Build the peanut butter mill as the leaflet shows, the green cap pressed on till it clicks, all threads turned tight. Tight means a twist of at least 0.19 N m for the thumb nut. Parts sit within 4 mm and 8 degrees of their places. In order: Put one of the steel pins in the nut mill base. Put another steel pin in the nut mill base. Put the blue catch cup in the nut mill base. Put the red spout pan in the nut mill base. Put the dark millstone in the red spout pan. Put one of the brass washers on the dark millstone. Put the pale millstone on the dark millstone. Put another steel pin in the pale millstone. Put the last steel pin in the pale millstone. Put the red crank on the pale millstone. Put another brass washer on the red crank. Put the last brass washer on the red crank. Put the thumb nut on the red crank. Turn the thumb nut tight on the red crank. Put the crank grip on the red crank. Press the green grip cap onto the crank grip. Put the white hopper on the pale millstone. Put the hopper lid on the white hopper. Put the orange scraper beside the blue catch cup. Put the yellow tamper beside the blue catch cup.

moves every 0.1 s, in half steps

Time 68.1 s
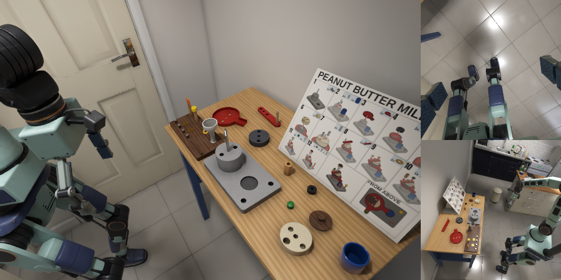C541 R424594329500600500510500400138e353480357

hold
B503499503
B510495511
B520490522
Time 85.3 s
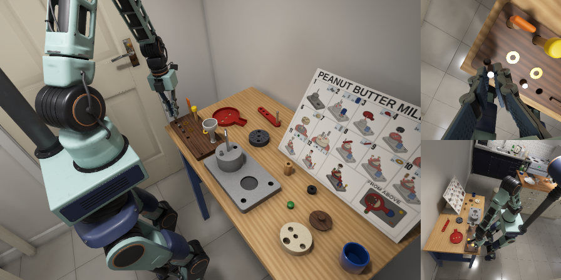C541 R436639456500600501597500476011e429494411

R545416451499510502500
R555426440499512502500
R563434433497512501500
R564442431498512499500
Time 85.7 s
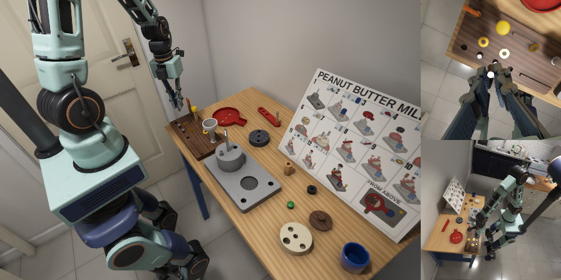C541 R447623444500600501595501468011e428484392

R567444431498514499500
R567448429498516499500
R570450428498514499500
R570452428498514499500
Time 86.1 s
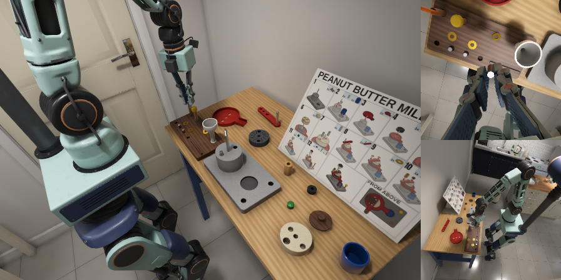C541 R462611428500600501591500458011e424480379

R569452430498516499500
R571456426498516499500
R572466424498514499500
R575482423498514499500
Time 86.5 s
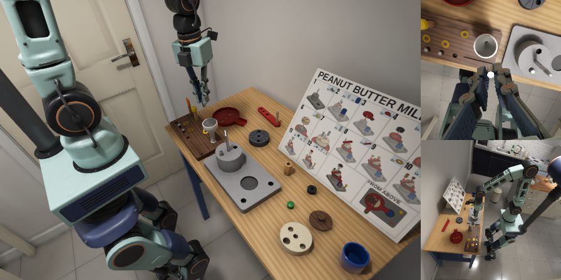C541 R478602413500600501585500448011e421478372

R577496423498514499500
R571526426498514499500
R560556434498512499500
R544580453498512499500
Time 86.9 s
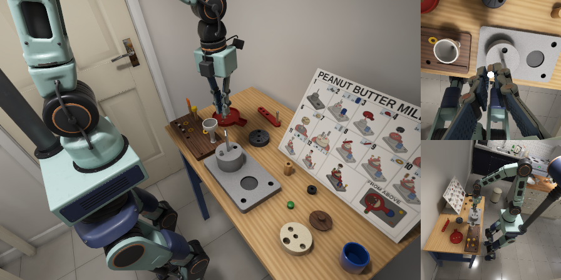C541 R493607397500600500580500440011e431480373

R530594468498510499500
R517590484499508497500
R508574493501506498500
R502552496501504498500
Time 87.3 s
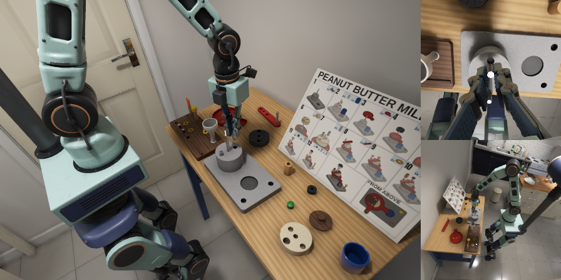C541 R498625392500600500576500435011e445486377

R498534499
R497516501500502500500
hold
R500500500
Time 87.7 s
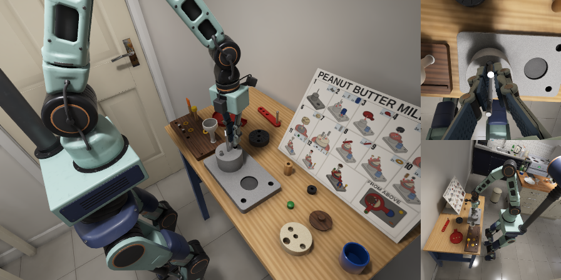C541 R497630392500600500575500433011e449488378

hold
hold
R500504500
R502508501
R502510501
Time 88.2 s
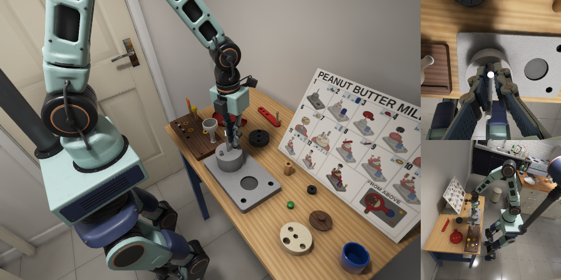C541 R498631392500600500575500433011e449489379

R500510500
R498510499
R500510500
R500510500
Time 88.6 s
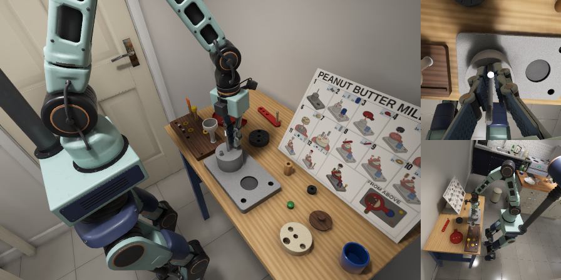C541 R497633392500600500575500434011e451489379

R501512498498500499500
R501512498
R501510498
R501510498
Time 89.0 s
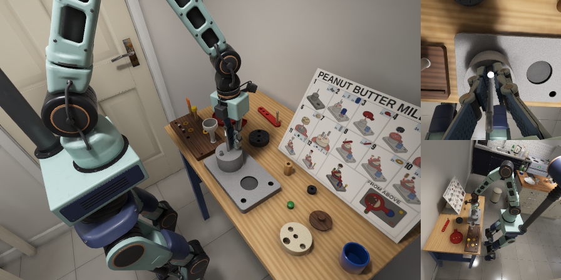C541 R497635392500600500575500434011e453491380

R501508498
R501506498
hold
hold
R500500500
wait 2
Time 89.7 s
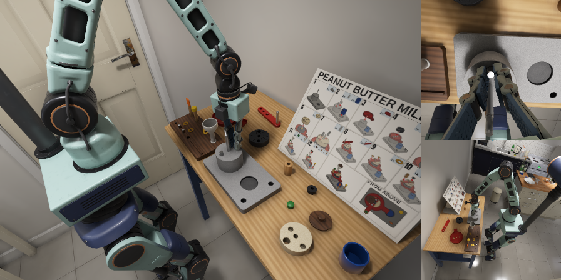C541 R497636392500600500575500434011e453491381

hold
R500500500500500500510
R500500500500500500509
hold
hold
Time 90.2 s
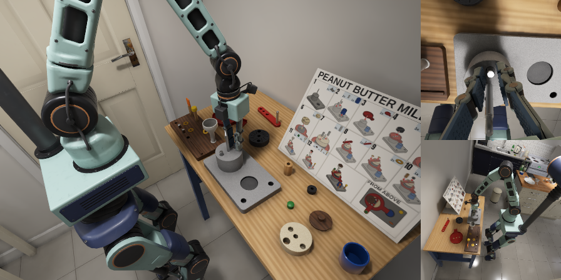C541 R497636392500600500575500433020e453491380

R500496500
R501484498
R506464496500502500500
R521440495500506500500
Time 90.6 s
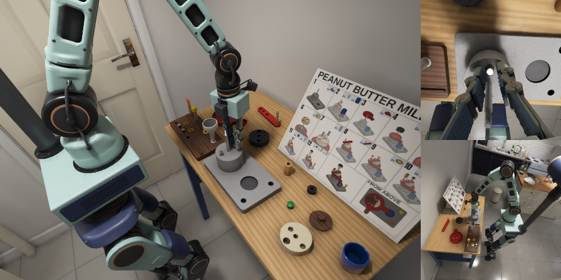C541 R498632392500600500574500433020e451489379

R538430488500510500540
R556436468500514500540
R573454449500516500540
R581474438500516500540
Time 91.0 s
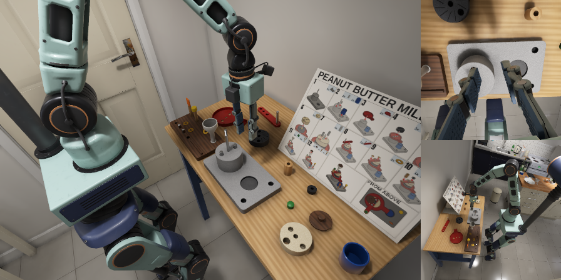C541 R509619386501600500568499426043e448487375

R581490433500518500500
R580500431500520500500
R577506427500522500500
R575512423498522499500
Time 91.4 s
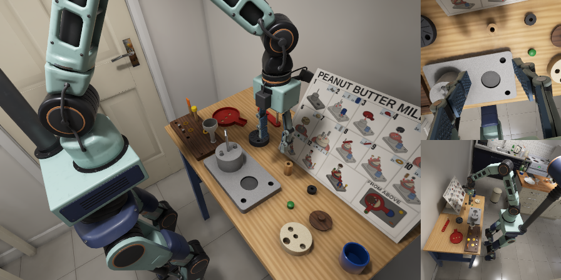C541 R527618371499600500556500417070e459493371

R569514421499522497500
R565516416501522498500
R559516411501522498500
R553516408499522497500
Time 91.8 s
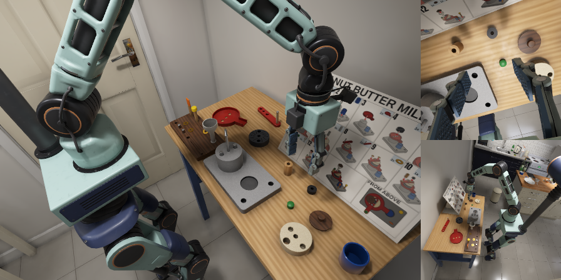C541 R541621352500600500541501409070e470502365

R549516408498522499500
R544516404498522499500
R539518401499520497500
R535516399499520497500
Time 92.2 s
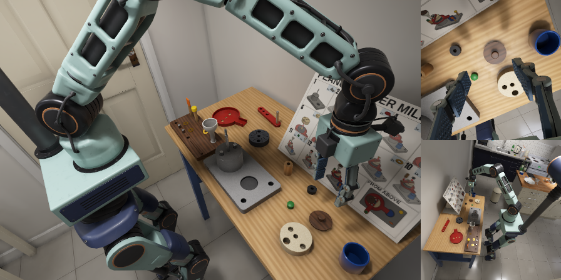C541 R551625332500600500526500404070e479512356

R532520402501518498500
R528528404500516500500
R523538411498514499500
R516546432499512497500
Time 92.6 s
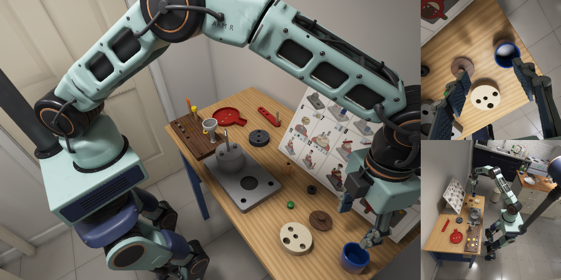C541 R557631311499600500514500401070e485524345

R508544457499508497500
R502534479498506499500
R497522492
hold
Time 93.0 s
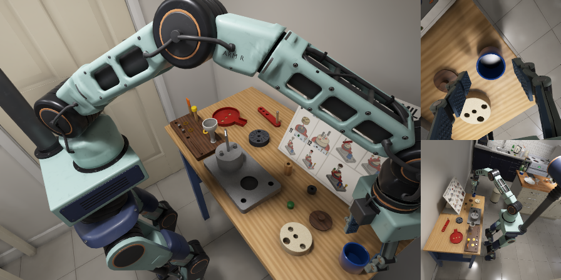C541 R558639305500600500509500400070e488531341

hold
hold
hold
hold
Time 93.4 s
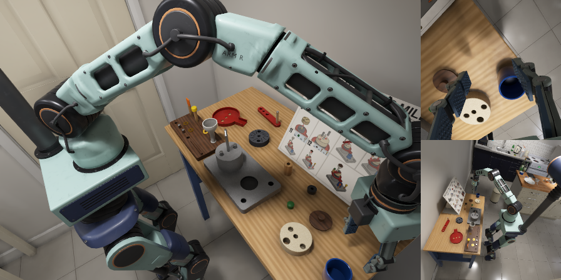C541 R558639305500600500509500400070e487530341

R494488495
R484480487
R462486474
R447502467
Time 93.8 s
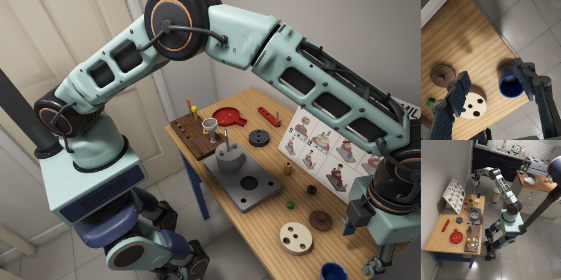C541 R554636302500600499509499400070e485526340

R455512473
R476516486
R491512495500500500500
hold
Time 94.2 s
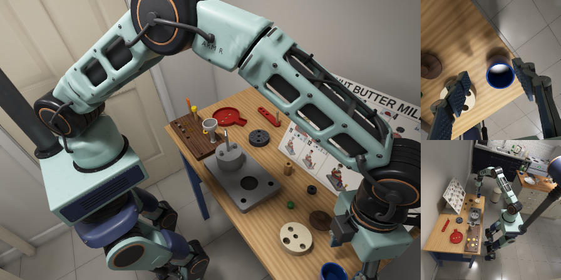C541 R548639298501600500509500400070e483524338

hold
hold
R498490499
R494482495
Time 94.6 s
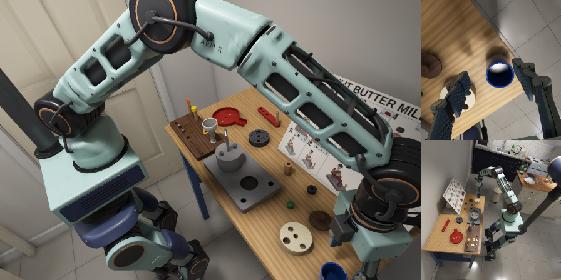C541 R547637298501600500509500400070e483523338

R481488488
R471502481
R477512484
R488514492
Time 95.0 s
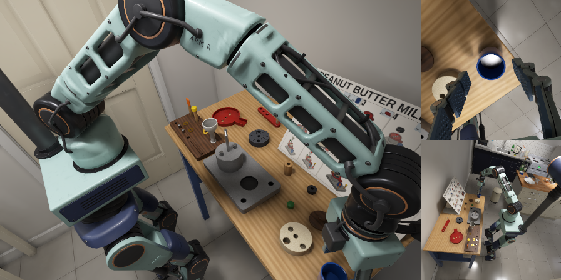C541 R543638295501600500509500400070e481521336

R496510498
R500504500
hold
hold
R500514500
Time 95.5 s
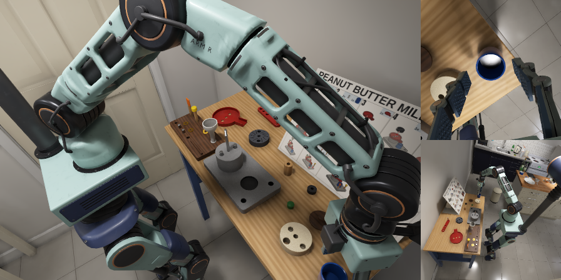C541 R543639295501600500509500400070e481521336

R500530500
R500544500
R500546500
R500536500
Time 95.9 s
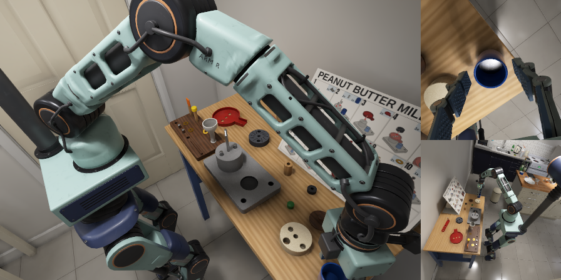C541 R543647295500600500509500400070e483526335

R500522500
R500510500
hold
R500500500
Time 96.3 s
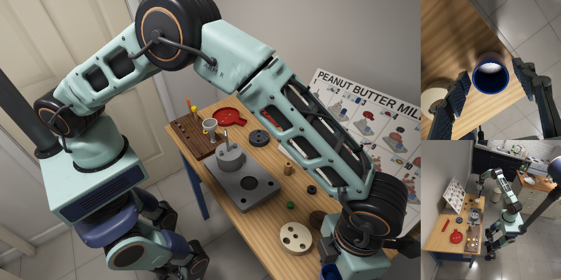C541 R543650295500600500509500400070e484528334

R500500500500500500478
hold
hold
hold
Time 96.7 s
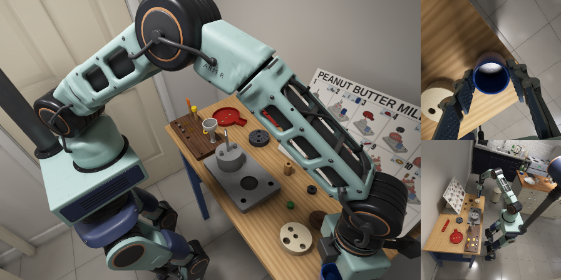C541 R543650295500600500509500400052e484528334

hold
hold
R499486502500500500495
R497470505
R490452520
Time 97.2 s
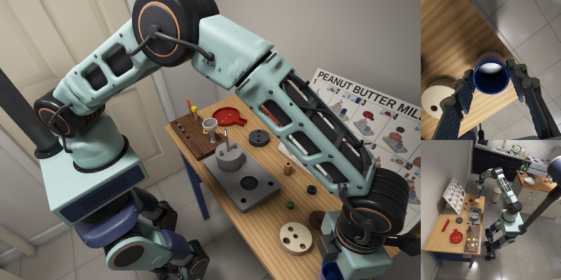C541 R542647295501600500509500400051e483525335

R480442539
R468448562e475438550
R459464580
R453482588
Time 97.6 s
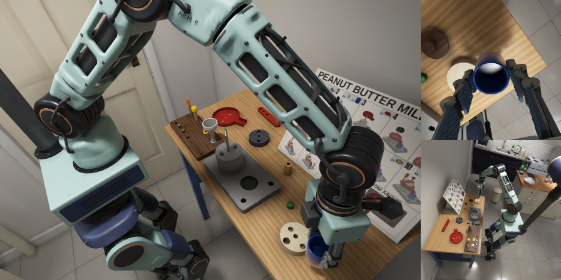C541 R536637307501600499509499400051e477512344

R452492590501498503500
R451502592
R453506593
R454506591
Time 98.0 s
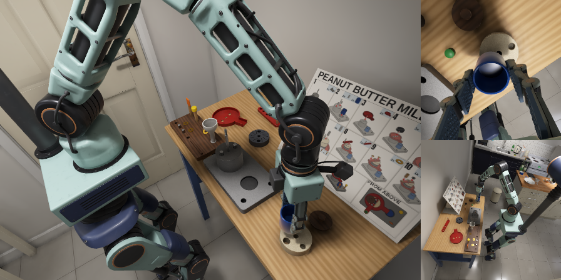C541 R525637327501600499510499401051e471503355

R454506591
R453506593
R454506591
R453506588
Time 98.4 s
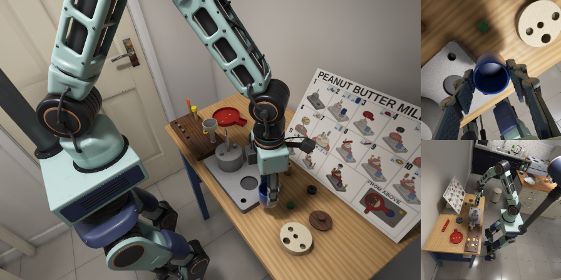C541 R515638347500600499510499401051e465498364

R455508585
R463510573
R470512559502498501500
R480512539
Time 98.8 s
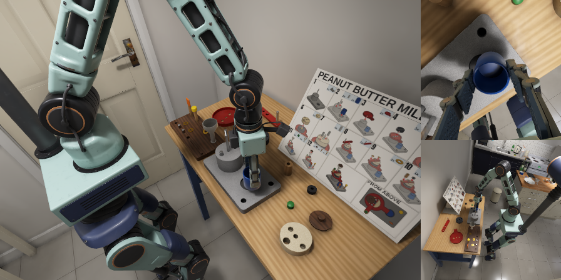C541 R507640363500600500511500401051e462495372

R489510521
R495506509500500500500
R499502502
hold
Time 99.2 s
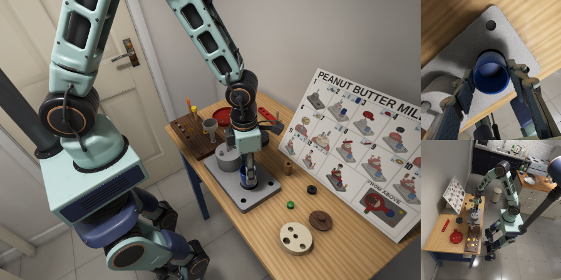C541 R505642366500600500511500401051e462496373

hold
R500502500
R500506500
R501508498
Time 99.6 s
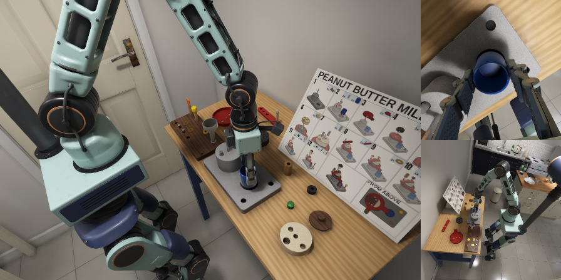C541 R505642366500600500511500401051e462496373

R501508498
R500510500
R500510500
R500508500
